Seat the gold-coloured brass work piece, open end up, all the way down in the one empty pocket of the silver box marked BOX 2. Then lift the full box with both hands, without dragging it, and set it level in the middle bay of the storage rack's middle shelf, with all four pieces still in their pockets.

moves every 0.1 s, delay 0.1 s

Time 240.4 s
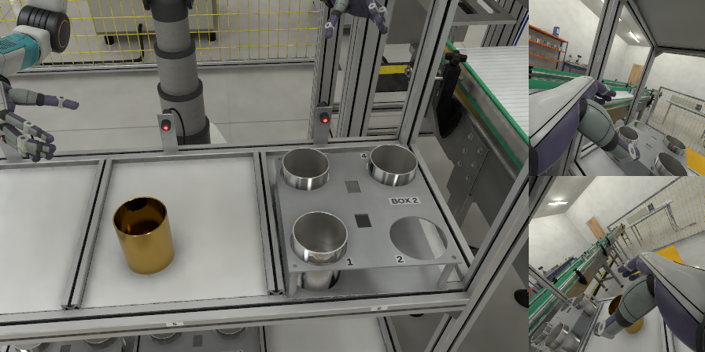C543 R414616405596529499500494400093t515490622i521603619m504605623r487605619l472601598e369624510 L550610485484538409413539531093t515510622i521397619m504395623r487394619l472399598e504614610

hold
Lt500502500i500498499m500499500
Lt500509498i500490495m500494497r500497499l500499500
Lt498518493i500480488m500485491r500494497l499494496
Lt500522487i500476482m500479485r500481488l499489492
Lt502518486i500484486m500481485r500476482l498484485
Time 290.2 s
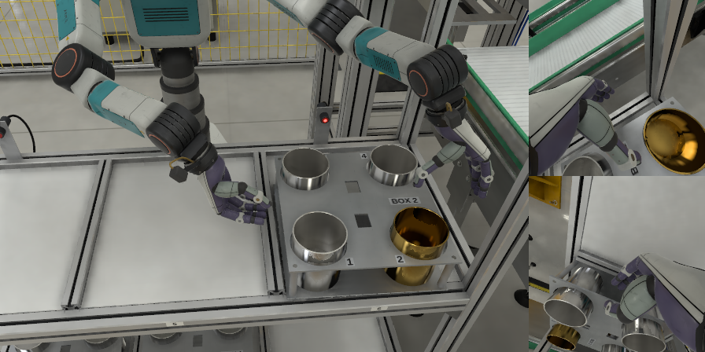C543 R500657393594524476476597506030t515525622i521570623m504570623r487571619l472572608e405626462 L586645396478594474403477499093t515516618i522391616m504389619r488388616l472393594e541608485

Le507491504
hold
Le505492503
Le506488503
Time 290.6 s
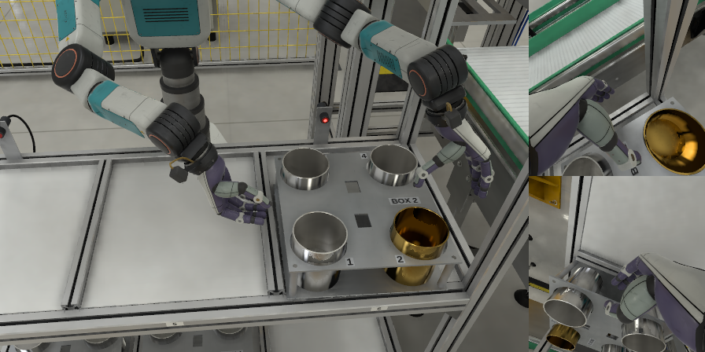C543 R500657393594524477476597506030t515525622i521570623m504570623r487571619l472572608e405626462 L586645396478594474403477499093t515516618i522391616m504389619r488388616l472393594e543604486

hold
Le503491502
hold
hold
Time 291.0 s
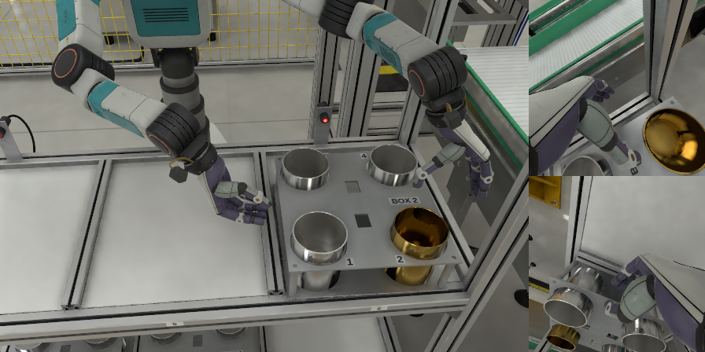C543 R500657393594524476476597506030t515525622i521570623m504570623r487571619l472572608e405625462 L587645396478594474403477499093t515516618i522391616m504389619r488388616l472393594e545600487

hold
hold
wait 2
Lt512492503i500495498m500498500
Lt544465501i502485492m500489497r499495497l499499500
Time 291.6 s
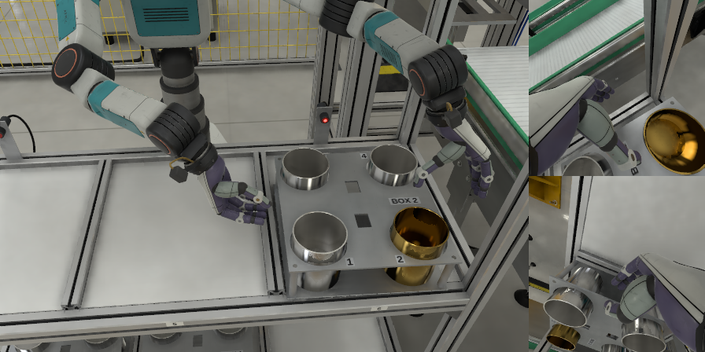C543 R500657393594524477476597506030t515525622i521570623m504570623r487571619l472572608e405626462 L586645396478594474403477499093t518514619i522390615m504388619r488388616l472393594e545600487

Lt560434486i503479487m500477492r498488493l496496497
Lt545412465i504479483m500467481r496477484l492492492
Lt501413454i503486488m501478486r496476481l491490489
Lt478441467m501486487l493493492
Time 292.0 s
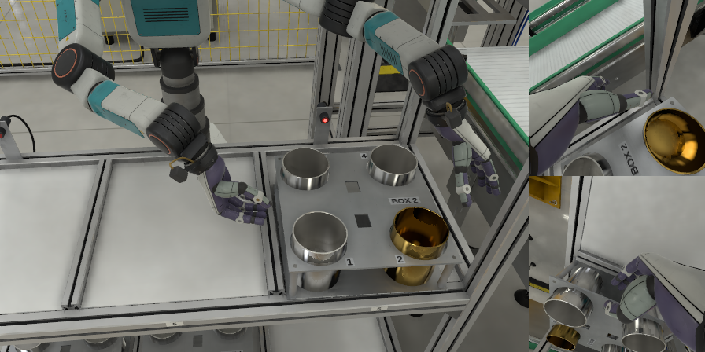C543 R500657393594524476476597506030t515525622i521570623m504570623r487571619l472572608e405626462 L586645396478594474403477499049t580425590i525365599m504357604r484366601l464385587e545600487

Lt482475486i501496495m500494493
Lt493493496i500502501m500498498
Lt500501502i499519512m500512510r500506505l500502501
Lt502503503i498537515m500534519r501523515l502511509
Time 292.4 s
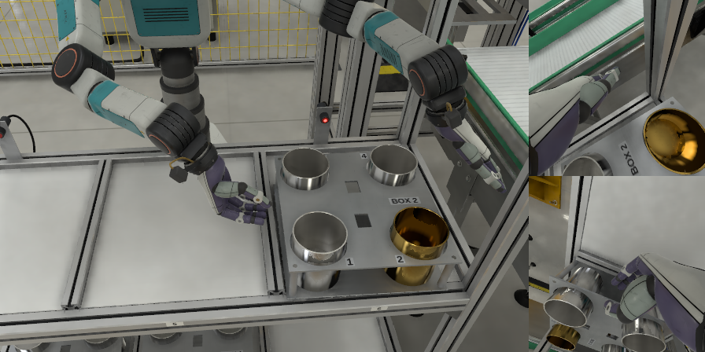C543 R500657393594524476476597506030t515525622i521570623m504570623r487571619l472572608e405626462 L586645396478594474403477499023t561399576i526368600m504355602r483361596l461382584e545600487

Lt504505504i498542510m500544515r502537517l504526513
Lt504504502i498529502m500540507r503540510l504529510
Lt501502501i499514499m500524500r502528503l504527504
Lt501501500i500505499m500512499l502516501
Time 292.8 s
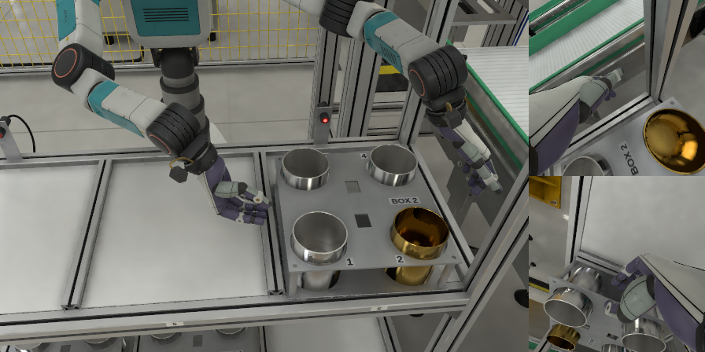C543 R500657393594524476476597506030t515525622i521570623m504570623r487571619l472572608e405626462 L586645396478594474403477499000t564404579i523409610m504403617r486405612l466413597e545600487

Lt500501500m500504499r501508499l501509500
L500500500i500505500m500506499r501510499l501509499
R502501501 L500503500i499515497m500517497r501519496l503516497
R506503501e504497499 L500506501i498524493m500526493r501526492l503521494
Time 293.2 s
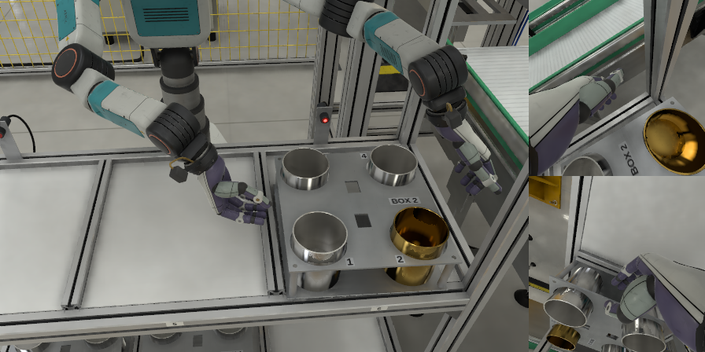C543 R500657393594524476476597506030t515525622i521570623m504570623r487571619l472572608e406626462 L586645396478594474403477499000t564405579i523417609m505413615r487419610l468428596e545601487

R512505501e509493499 L500510501i499527488m500530487r501528487l503523490e501502501
R517505501e515490500 L500515500i500503499m500503499r500503499l500502499
R520503502e519488501 L500519500t499499500i500503498m501503498r501503498l501502499
R520501502e521487502 L500525501t497498500i500504498m501504497r501503498l501502499
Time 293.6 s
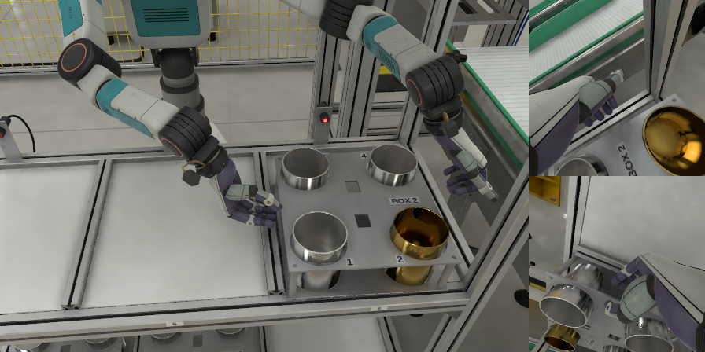C543 R507660393594524477477597506030t515525622i521570623m504570623r487571619l472572608e412622462 L587652396478594474403477499000t564405579i522434603m505432610r488437604l470442591e545603487

R519500502e521487503 L500529500t496498500i500505497m500506496r501505497l501503498
R516499502t500502500i500499500m500499500r500499500l500497500e519487503 L498532501500500501500t495498499i500506496m500507495r500506496l500503498
R512499501t500505500i500495500m500495500r500495500l500494500e516490503 L493527500500501503500t496498499i499506495m500507494r500506495l500503498
R508499500l500494500e512493503 L489517500499502505500t496498499l500503498
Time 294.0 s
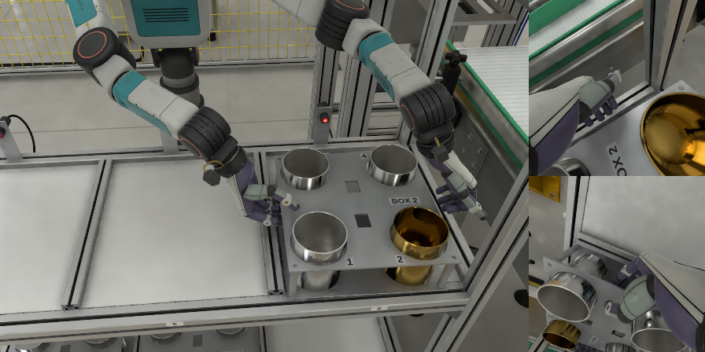C543 R514660394594524477477597506027t515527622i521569623m504569623r487569619l472569608e420616464 L585665396476594474403475500000t559402579i522443598m505442603r488445599l471447588e543609486

R504499501t500505500i500495500m500495500r500495500l500494500 L485508500499502507500t496498499i500504496m500505495r500504496
R501499501t500504500i500495499m500495500r500495500l500495500 L485501500500502507500i500504496m500504496r500503497l500502499
Rt500504500i500495499m500495500r500495500l500495500 L487499500500502506500t507504501i500501500m500500501r500501499l500504497
Rt499504500i500496499m500495500r500495500l500496500 L488499500500501506500t508504502
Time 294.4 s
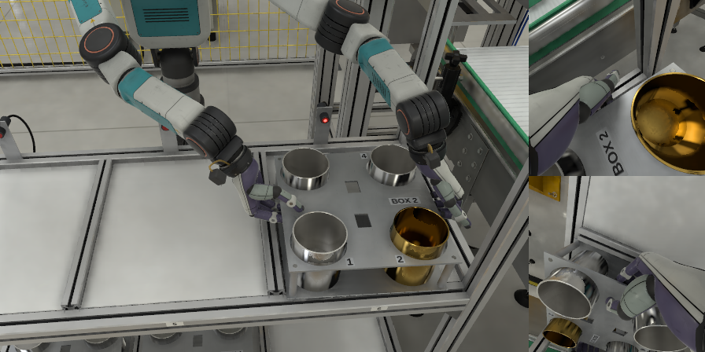C543 R515660394594524476476597506015t516532622i521562622m504562623r487563619l472563608e422616464 L579667396466590474406465503000t557401578i522448594m505448598r488450594l471451586e544610488

Rt499504500i500499500m500495500r500495500l500499500 L491499500500501505500i500499502r500500501
Rt500504500m500495500r500495500l501501500 L494499500500501503500t503501501
Rt500504500m500495500r500495500 L497499501
Rt500504500i500499500m500495500r500495500
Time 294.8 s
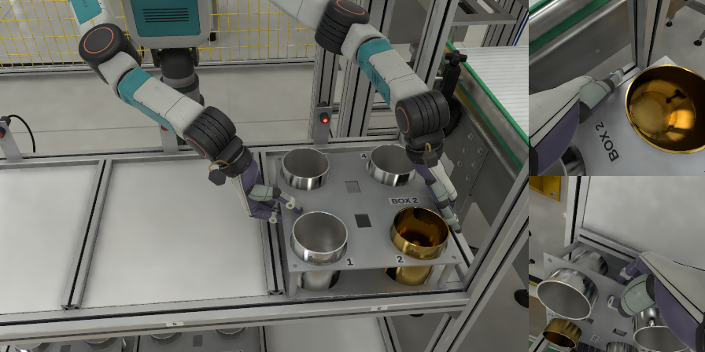C543 R515660394594524476476597505007t515537622i521561622m504556623r487557620l473563608e421616464 L576667396461589475408461504000t564404580i522447596m505446600r488450595l471453584e544610488

Rt500504500m500499500r500495500 L500497500
Rr500500499 L500495500
Rt500500499i500497499
Ri500496499r501500499
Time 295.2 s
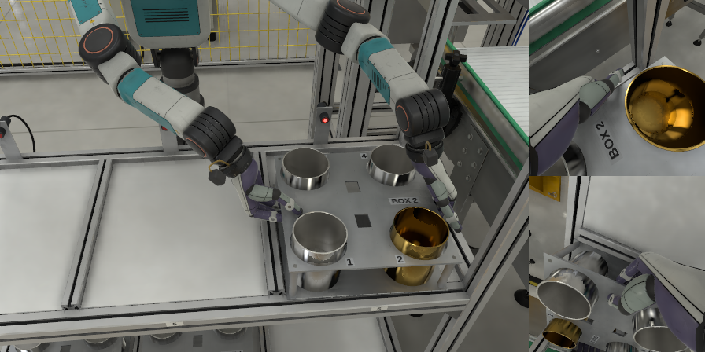C543 R515660394594524476476597505004t515539622i521559622m504556624r487556620l473563608e421616464 L576666396461589475408461504000t564404580i522446596m505446600r488450595l471453584e544610488

Ll500500499
Ri500502500 Li500500499
Rt501505499i500504501m500497499l500499500
Rt503522490i499494498m500492496r500497499l500498500
Rt506535478i499483494m501487493r501494498l500497500
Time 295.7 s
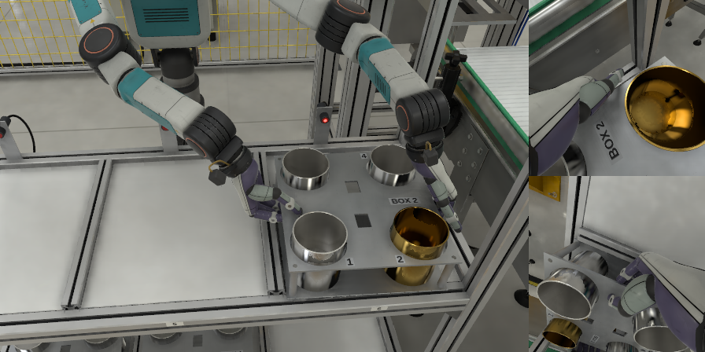C543 R515660394594524476476597505003t515539621i521559622m504555623r488556620l473563608e421616464 L576666396461589475408461504000t564404580i521446596m505446600r488450595l471453584e544610488

R499498501t507539473i499480492m501485492r501493497l500496499 Li500501499
R499498501r501493497l501494499
R499498500t506537474 Ll501500500
Rm499485492l500499500
